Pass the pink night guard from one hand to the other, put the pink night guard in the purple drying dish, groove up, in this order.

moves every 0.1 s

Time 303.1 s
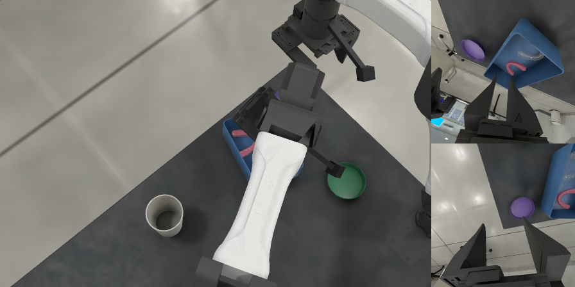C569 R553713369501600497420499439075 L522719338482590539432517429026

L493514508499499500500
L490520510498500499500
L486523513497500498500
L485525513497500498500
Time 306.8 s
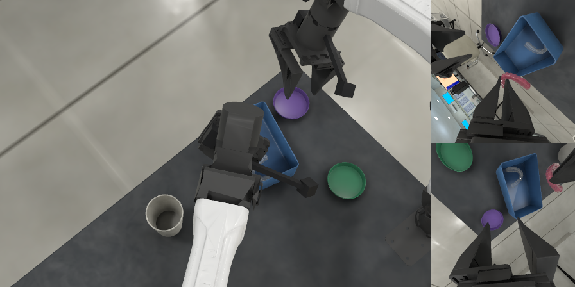C569 R539709355470593479411465471056 L514710334507576564446557438010

R479491480488511512500 L492482490517498488500
R479491480488510511493 L491485489516498488500
R480491479487510511500 L491487488515499488500
R479491480486510511494 L490487489515499489500
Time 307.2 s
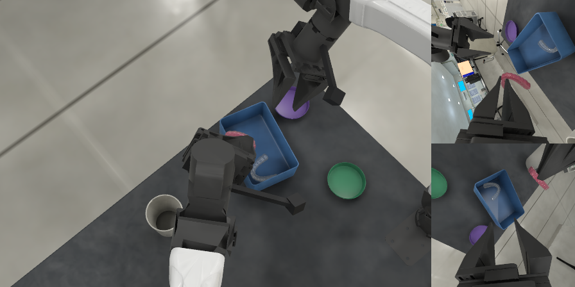C569 R530706346451581469416447495043 L510703330517556581461579454010

R479491479485509511500 L490486489516499488500
R479491480485508510494 L490484489516499488500
R480491480485508510500 L490484488516498488500
R479490479484507510495 L490484488516498488500
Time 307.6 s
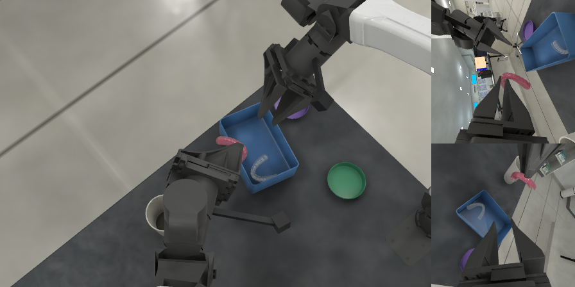C569 R521703338436566460424437517031 L506698326522534591476593472010

R479490478483506510500 L490485488516499488500
R479490478483506509500 L489485488516499489500
R479491478483505508500 L490485488516499489500
R480491478483504508500 L491484487517499489500
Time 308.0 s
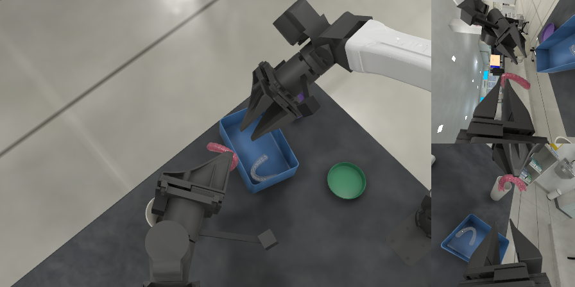C569 R513699330425547453435435538026 L502693321524510597492599492010

R483493480485503507500 L493486488515499489500
R487494482487502506500 L494490489512499491500
R490495486491501504500 L495493492509500493500
R494496490494500503500 L497495494507501495500
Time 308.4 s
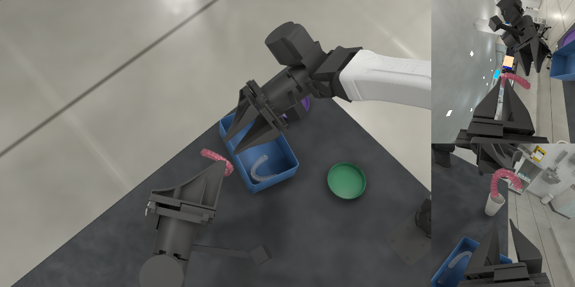C569 R507698324420533449441438552026 L499688318522490597505599510010

R497497494 L498498496504500497500
R500498496498499501500
hold
hold
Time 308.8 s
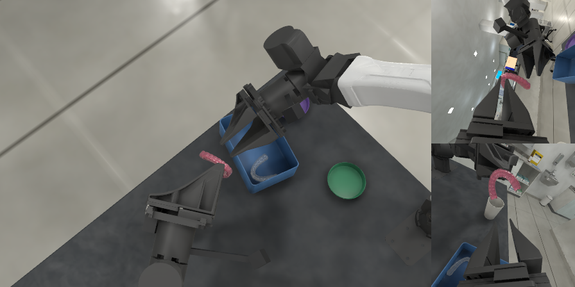C569 R506697323420530448442439554026 L499687317522486597507599513010

R501496493499497500500
R501493487497495500500
R501490483496493500500
R500488481496493500500
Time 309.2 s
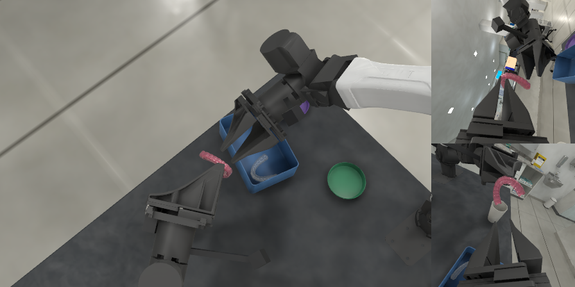C569 R506696319423529443439441553026 L499687317522486597507599513010

R499487481496492500500
R498489482497493500500
R496491484
R495495486499498500500
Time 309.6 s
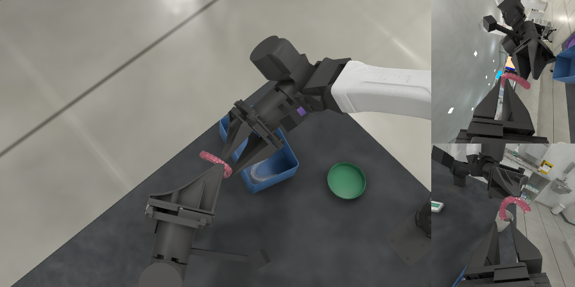C569 R505692312428526435434444550026 L499687317522486597507599513010

R496497489
R497498493
R498499496
hold
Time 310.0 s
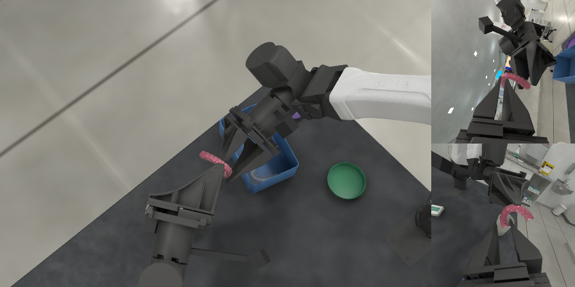C569 R504691309429526435434444550026 L499687317522486597507599513010

hold
R500499499500500500474
hold
hold
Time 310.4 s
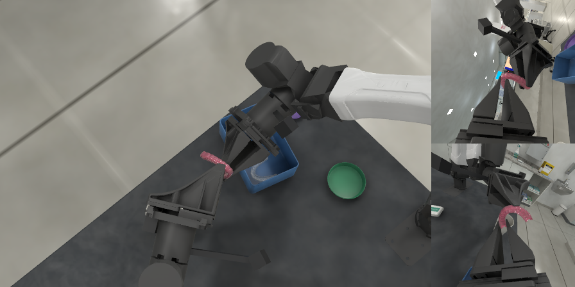C569 R503691309429526435434444550012 L499687317522486596507599513010

R501500498
hold
hold
L499500500500500500511
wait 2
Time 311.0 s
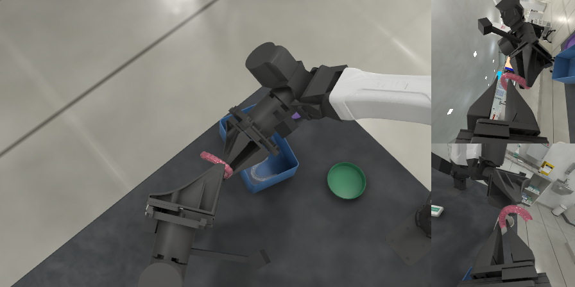C569 R503691309429526435434444550012 L499687317523486596507599513021

hold
R503500502501500500500 L496499498
R508500508502500500500 L492499493
R511500513505499498500 L487498486
R512499518509498497500 L482498479
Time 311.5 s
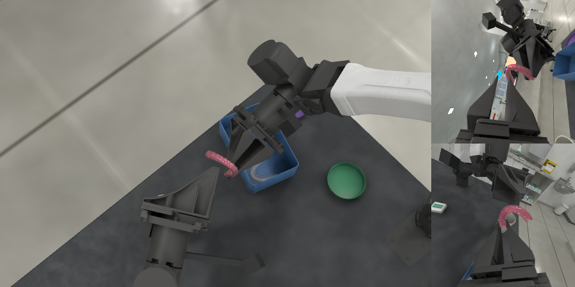C569 R506692312430529435432444548012 L496687314522486596507599513021

R512498521512498496500 L479496475500500500517
R513501523515498494500 L478496473
R516503526517497492500 L477496473499500499521
R517504527518497491500 L477497473
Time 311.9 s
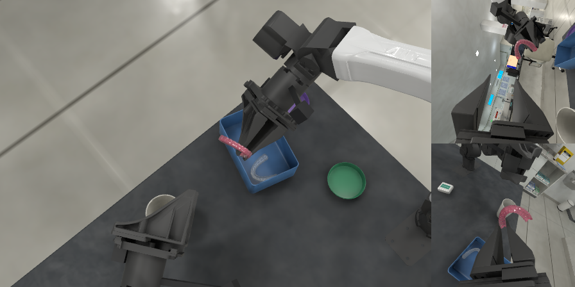C569 R512692320435547440426441534012 L487685304521485597507599514055

R518505527518497491500 L479498474499501499517
R518506526518497491500 L481498476
R518508528518496491500 L484499481499501499503
R518509528518496491500 L488499486
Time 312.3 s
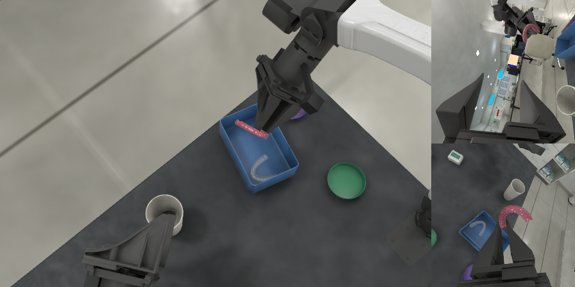C569 R519695331445568452418445516012 L479683296521484596507599514075

R517511528519497491500 L493500490
R517511528519497491500 L497500494499501500500
R517512528519497491500
R517514527518497492500
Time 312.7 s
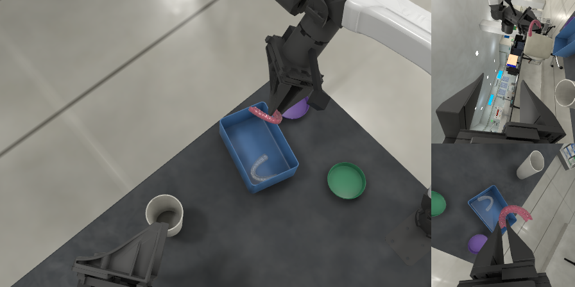C569 R526699342456584470412453498012 L477683293522485596507599513075

R517516526518496491500
R516516526519496491500
R515516526519496492500
R516518527520497492500
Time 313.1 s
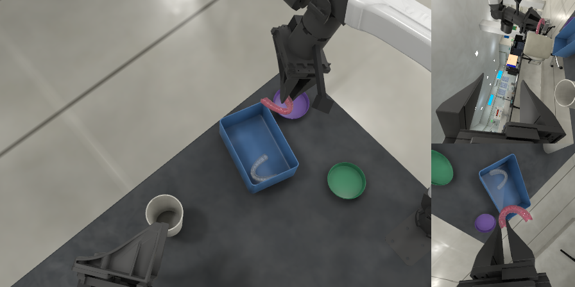C569 R532706352468594490407467484012 L477683293522485596507599513075

R516519524520497491500
R516520523519497492500
R514521522519496492500
R512521520519496492500
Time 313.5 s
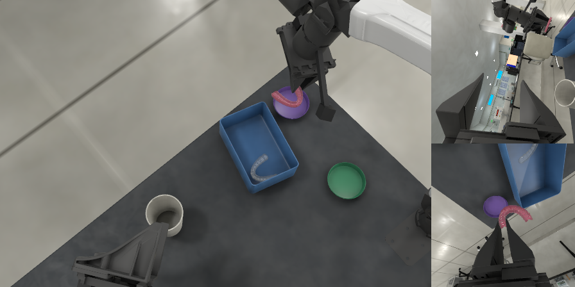C569 R537713360478597511405481474012 L477683293522485596507599513075

R510521518518496492500
R509522516516497493500
R508522514512498495500
R506520509
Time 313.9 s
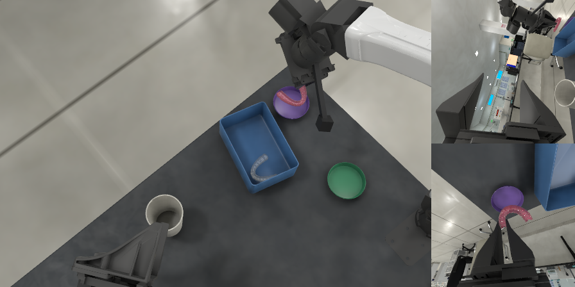C569 R542722367488594532405498468012 L477683293522485596507599513075

R503514505
R501508502
hold
hold
